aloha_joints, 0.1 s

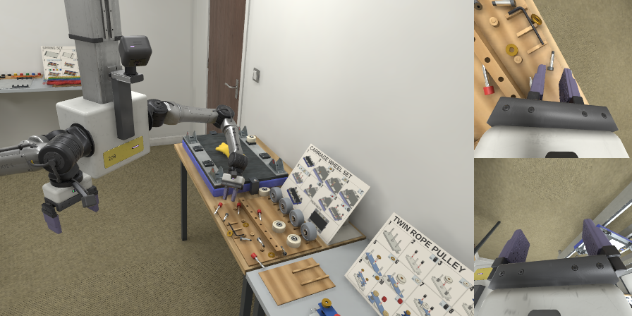R joints 149 74 -130 109 110 -103 31, 406 -448 399, 0 0 -100, 0 -100 0, 94. L joints 66 66 -89 113 97 -41 140, 458 241 87, 16 -62 -77, -97 -25 0, 27. Torso joints 321. Base. Camera 1060 -832 932, -42 78 -46, 86 50 7
[1.148, 1.152, -1.557, 1.972, 1.700, -0.710, 2.436, 0.28, 2.606, 1.289, -2.261, 1.895, 1.911, -1.793, 0.548, 1.00, 0.321, 0.000, 0.000, 0.000]

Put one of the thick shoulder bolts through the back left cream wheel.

[1.143, 1.145, -1.559, 1.968, 1.693, -0.704, 2.439, 0.28, 2.607, 1.289, -2.261, 1.894, 1.911, -1.794, 0.548, 1.00, 0.321, 0.000, 0.000, 0.000]
